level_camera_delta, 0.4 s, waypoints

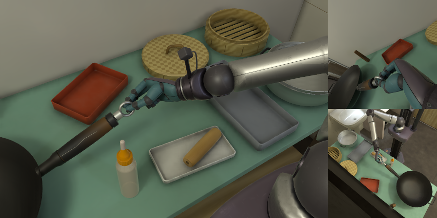R -86 575 532, -79 35 -50, -44 24 86, 0, tips 14 41 123, 22 49 125, 5 48 124, -10 43 56, -22 42 51. Base. Camera 1620, 0 74 67, 100 -1 0

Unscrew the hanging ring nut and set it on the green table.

R499496503561475539500t503516493i498491496m500493496r500500500l500500501 B500500500
